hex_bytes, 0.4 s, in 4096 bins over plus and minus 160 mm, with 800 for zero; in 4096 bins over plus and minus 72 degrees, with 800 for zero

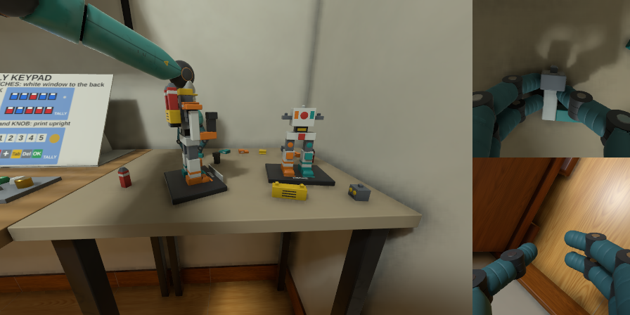R 171 663 -373, -17 78 -60, -57 42 71, 25, tips 0 -22 145, 12 21 147, -12 21 147. L -144 138 537, 5 98 17, 99 -2 -16, 12, tips 0 14 146, 12 -16 147, -12 -14 147. Base. Head 16 17. Camera 938, 0 29 96, 100 0 0

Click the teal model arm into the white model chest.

800800800800800800CBD80080080080080080080080080080F8017A6800800800FFF8007D77F28008377EE8008397EE800800800800800
